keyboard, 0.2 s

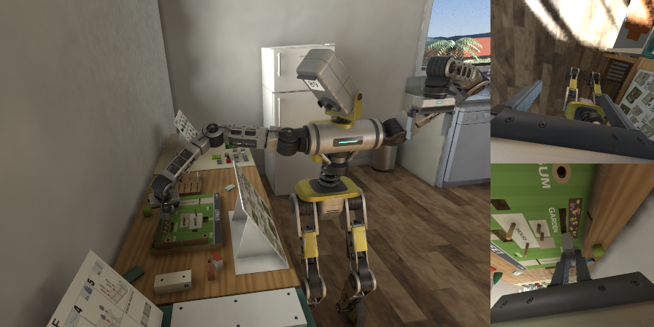R -369 645 1075, -19 82 54, -95 0 -33, 13. L 576 316 921, 0 100 0, -99 0 -11, 110. Base. Camera 1540, -2 39 92, 100 5 0

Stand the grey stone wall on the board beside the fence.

R> d6 f24 s1 e7 x13
